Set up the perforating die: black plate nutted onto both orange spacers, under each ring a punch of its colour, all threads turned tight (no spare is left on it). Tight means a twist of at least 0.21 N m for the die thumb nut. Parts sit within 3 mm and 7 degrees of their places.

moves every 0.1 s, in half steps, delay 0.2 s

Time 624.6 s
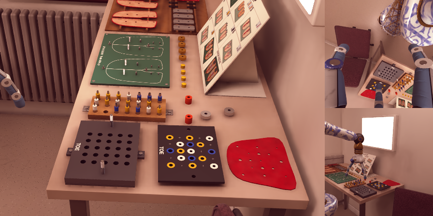C535 R418603393500600500505500600142t500418647i571541647m429541647e342527419

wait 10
R504500503
R526498515496502499500
R559496535490504499500
R593502565486504498500
R619520598487504496500
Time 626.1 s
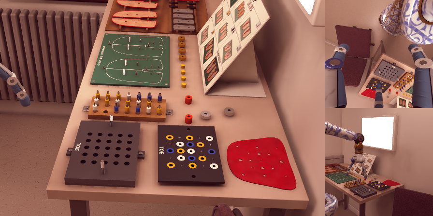C535 R422603395501600497506503600142t500418647i571541647m429541647e344527420

R629540627493504495500
R624562649499504496500e621516549
R607578660508504499500e615526534
R582584653514504500500e604532523
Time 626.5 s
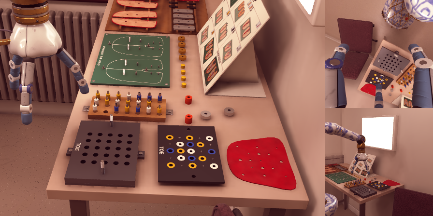C535 R448609418502599489509511599142t500418647i571541647m429541647e364527430

R555574632516504500500e579530518
R528548589514504500500e548520510
R512522545
R504506514
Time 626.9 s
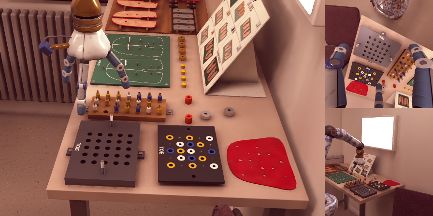C535 R463625448500600497512503599142t500418647i571541647m429541647e387533436

hold
R500498498502500500500
hold
R500500500 B502503500
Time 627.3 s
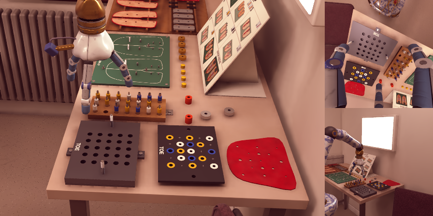C535 R464627451500600499512501599142t500418647i571541647m429541647e389534437

B508511501
B516522502
B524532503
B530540504
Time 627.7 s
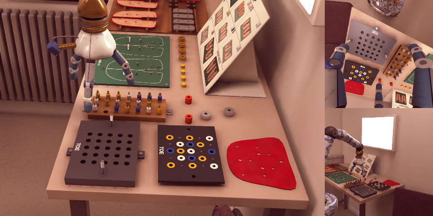C535 R466626454500600500512500599142t500418647i571541647m429541647e391534438

B534546505
B536550505
B535549504
B533546504
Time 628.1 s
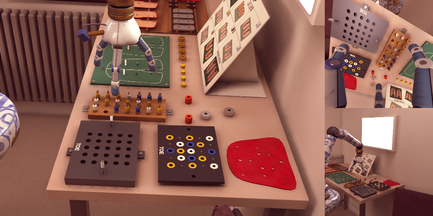C535 R480627473500600500511500599142t500418647i571541647m429541647e404534455

B529540504
B523531503
B515520502
B506509501
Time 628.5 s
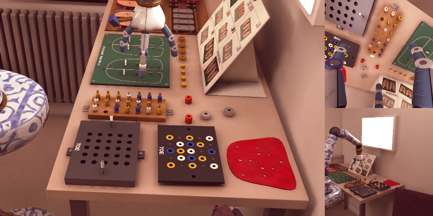C535 R494627493500600500510500600142t500418647i571541647m429541647e418534475

hold
hold
hold
hold
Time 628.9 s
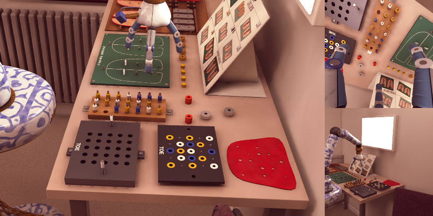C535 R496627497500600500510500600142t500418647i571541647m429541647e422534480

hold
hold
R519506504t500505500i496498500m504498500
R537514509t500511500i491495500m509495500
R558526513t500512500i490494500m510494500
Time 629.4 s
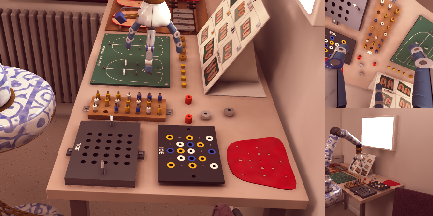C535 R496627497500600500510500600142t500418647i571541647m429541647e422534480

R569534515t500510500i491495500m509495500
R572542515t500507500i491495500m509495500
R570550513t500505500i491495500m509495500
R562558512t500505500i491495500m509495500
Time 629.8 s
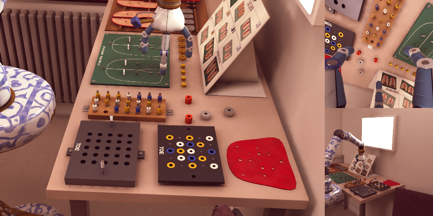C535 R507632499499600500510500600123t500431647i560535647m440535647e433541483

R552562511t500506500i491495500m509495500
R535562508t500507500i491494500m509494500
R521556503t500508500i491494500m509494500
R508540501t500508500i490494500m510494500
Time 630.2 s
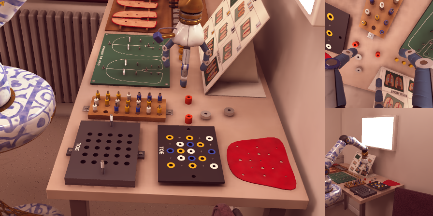C535 R521644502499600500509501600103t500438647i550529647m450529647e447553485

R502522502t500508500i490494500m510494500
R500510500t500508500i490494500m510494500
Rt500508500i489494500m511494500
Rt500510500i489494500m511494500
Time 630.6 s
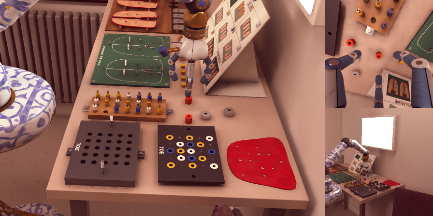C535 R524653503500600500509500600079t500447647i539522647m461522647e451557486

R500500500t500512500i488494500m511494500
Rt500512500i494497500m505497500
Rt500513499i494497499m506497499
Rt500513499
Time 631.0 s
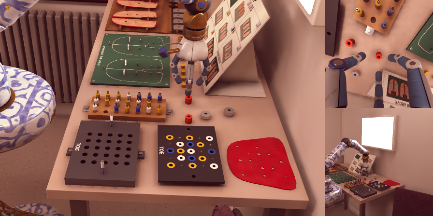C535 R524653503500600500509500600053t500459647i527515647m473515647e451557486

Rt500506498i490494496m510494496
Rt500501500i499499500m502499500
R500504500t500501500i499499500m501499500
R502532500500502500500t500511497i490494496m510495496
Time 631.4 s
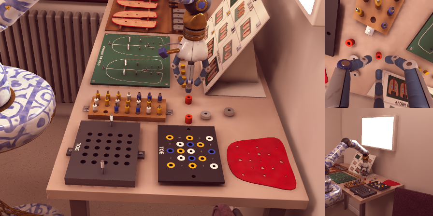C535 R524653503500600500509500600033t500474646i520512646m479512646e451558486

R504560501t500501501i502501501m498501501
R502556502t500501500i499500500m501500500
R500536500t500497502i507504503m493504503
R500520498
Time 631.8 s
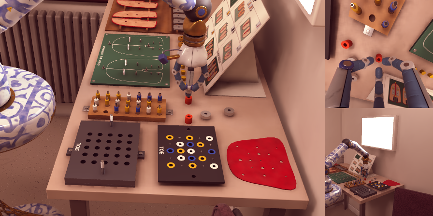C535 R524660503500600500510500599019t500479645i514508644m486508644e453561487

R500514498
R500508500
hold
R500502500
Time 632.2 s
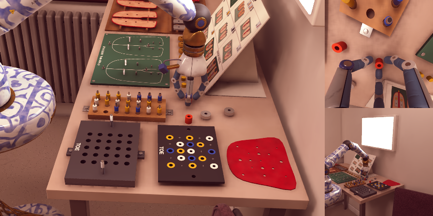C535 R524666503500600500510500599031t500476647i520512647m480512647e455563487

hold
hold
hold
Rt500505500i495497500m504497500
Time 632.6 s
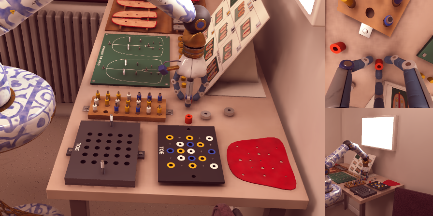C535 R524667503500600500510500599032t500476647i520512647m479512647e455563487

hold
Rt500505500m505497500
Rt500505500i495497500m505497500
Rt500505500i495497500m505497500
Rt500505500i495497500m505497500
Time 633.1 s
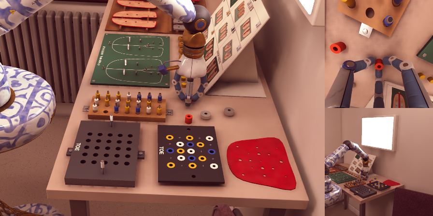C535 R524666503500600500510500599021t500481647i516509647m483509647e455563487

Rt500501500i498499499m502499499
Rt500504497i494496496m506497496
Rt500507496i490494494m510494494
Rt500509495i488493493m512494493
R500498500m511494494
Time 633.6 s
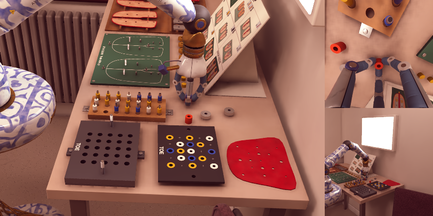C535 R524666503500600500510500599016t500484647i514508647m486508647e455563487

R500494500
R500478500m510494495
R498456500t500508497
R489440493
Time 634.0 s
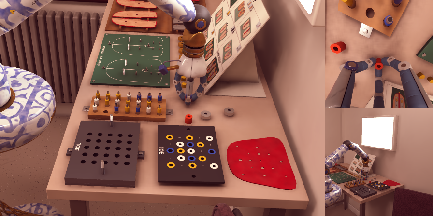C535 R524666503500600500510500599014t500485646i513507647m487507646e455563487

R476434483
R456438469
R436450456
R424464445
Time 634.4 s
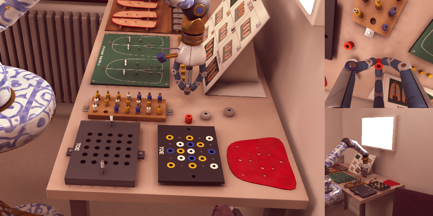C535 R522655501500600500510500599014t500485646i513507646m486507646e450556485

R420474442
R418480442500498502500
R416486442
R416490440
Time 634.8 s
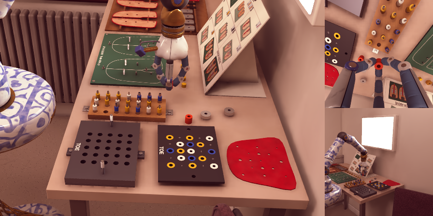C535 R507646490501600500510500599014t500485646i513507646m486507646e437543479

R418494440
R418496440
R418500440
R422506445
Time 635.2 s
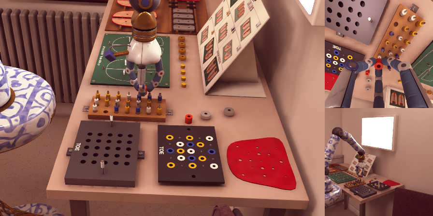C535 R489644478501600500510500600014t500485646i513507646m486507646e422534474

R433510452
R455516467
R480520484
R496520497
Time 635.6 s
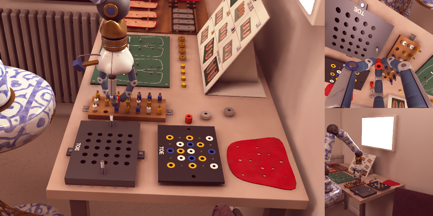C535 R473645466500600501509499600014t500485646i513507646m486507646e410529471

R500514500
hold
R500502500
hold
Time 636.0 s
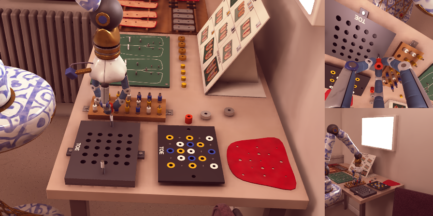C535 R470649464500600500509500600014t500485646i513507646m486507646e411530470

hold
hold
R502502500
R504506499
R506510501
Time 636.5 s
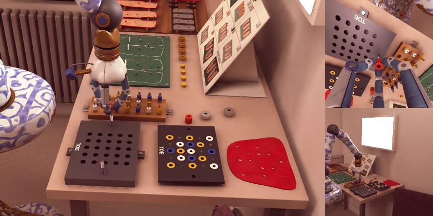C535 R470649464500600500509500600014t500485646i513507646m486507646e412530470

R506508501
R502506500
R500506500
R500508500
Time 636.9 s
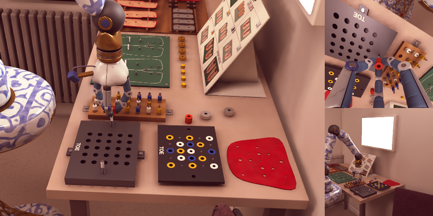C535 R471651465500600500510500600014t500485646i513507646m486507646e414530470

R500510500
R500510500
R500510500
R500512500t500509496i490493494m510495495
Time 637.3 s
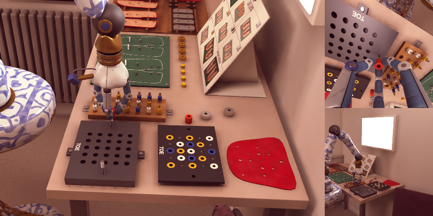C535 R471653465500600500509500600014t500485646i513507646m486507646e415531470

R500512500
R500512500
R500510500
R500510500
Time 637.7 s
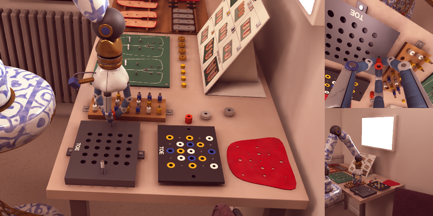C535 R471655465500600500509500600014t500485646i513507646m487507646e417532470

R500512500
R500512500
R498510498
R498510498e507502507
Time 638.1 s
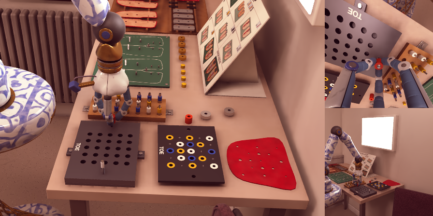C535 R471658465500600500509500600014t500485646i513507646m487507646e419532469

R500512500
R500512502
R500508500
R500504500500500498500
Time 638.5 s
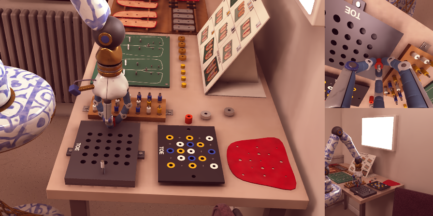C535 R471660465500600500509500600014t500485646i513507646m487508646e421533470

hold
hold
Rt500505498i493496497m506497498
Rt500501500i499499500m501499500
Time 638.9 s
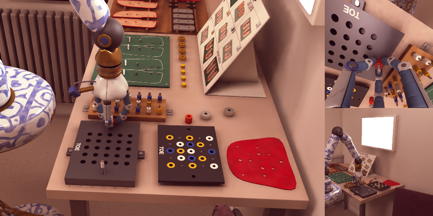C535 R471661465500600500510500600014t500485646i513507646m487508646e422534470

Rt500499500i501500500m499500500
Rt500498500i501501500m499501500
Rt500498499i502501499m498501499
Rt500497500i502501500
Rt500494500i506504500m494503500
Rt500494500
hold
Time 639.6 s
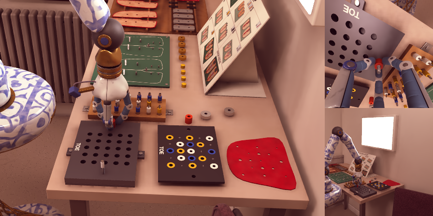C535 R471661465500600500510500600021t500481646i516509647m484509646e422534470

Rt500498500i502501500
R500488500
R500462500
R510448503500502500500
